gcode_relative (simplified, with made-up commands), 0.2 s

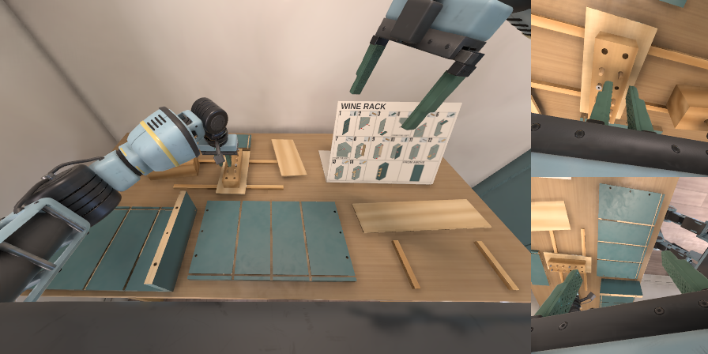R 462 -189 423, -6 17 -98, -94 -35 0, 108. L 631 145 112, 17 1 -99, 0 100 1, 20. Base. Head 0 50. Camera 184 0 564, 64 0 -77, 0 -100 0

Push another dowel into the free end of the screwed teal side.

T2 G91 G1 X0.9 Y-0.7 Z-3.1 A-0.2 B-0.2 C0.3 S19.7
